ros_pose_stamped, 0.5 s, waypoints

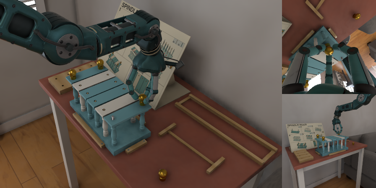R 495 302 168, -18 -21 -96, -63 -73 28, 25, tips 0 -20 152, 18 10 153, -19 11 153. Base. Camera 371 -430 763, 12 78 -62, 99 -15 1
pose: {position: {x: 0.4951, y: 0.3022, z: 0.1681}, orientation: {x: 0.928, y: -0.345, z: -0.050, w: 0.132}}
gripper: {position: 0.0247}
thumb: {thumb_x: 0.0000, thumb_y: -0.0197, thumb_z: 0.1524}
index: {index_x: 0.0177, index_y: 0.0102, index_z: 0.1529}
middle: {middle_x: -0.0189, middle_y: 0.0109, middle_z: 0.1526}
base: {forward: 0.0000, left: 0.0000, turn_left: 0.000}

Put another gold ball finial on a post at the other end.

pose: {position: {x: 0.4936, y: 0.3018, z: 0.1673}, orientation: {x: 0.970, y: 0.196, z: 0.027, w: 0.141}}
gripper: {position: 0.0341}
thumb: {thumb_x: 0.0000, thumb_y: -0.0251, thumb_z: 0.1526}
index: {index_x: 0.0222, index_y: 0.0135, index_z: 0.1530}
middle: {middle_x: -0.0222, middle_y: 0.0129, middle_z: 0.1526}
